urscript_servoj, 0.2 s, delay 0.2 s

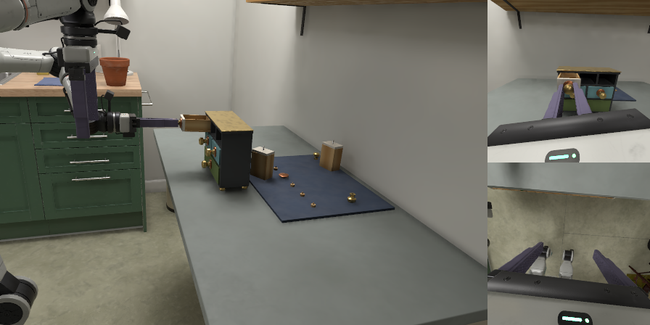R joints 116 27 -92 95 -66 98 -111, 429 -96 260, 0 0 -100, 0 -100 0, 128. L joints 85 49 -118 114 -23 -75 -52, 633 238 169, 100 7 -3, 7 -98 18, 23. Torso joints 322. Base. Camera 572 -954 497, 23 90 -36, 97 -22 6
servoj([2.0221, 0.4794, -1.6020, 1.6617, -1.1545, 1.7063, -1.9357]) # right
rq_move(0) # right
servoj([1.4881, 0.8471, -2.0593, 1.9823, -0.4004, -1.3097, -0.9098]) # left
rq_move(209) # left
set_torso([0.322])
set_base([0.000, 0.000, 0.0000])

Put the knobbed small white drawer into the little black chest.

servoj([2.0222, 0.4798, -1.6019, 1.6625, -1.1544, 1.7062, -1.9353]) # right
servoj([1.4586, 0.8261, -2.0624, 1.9349, -0.4590, -1.3182, -0.8730]) # left
rq_move(232) # left
set_base([0.000, 0.000, -0.0001])
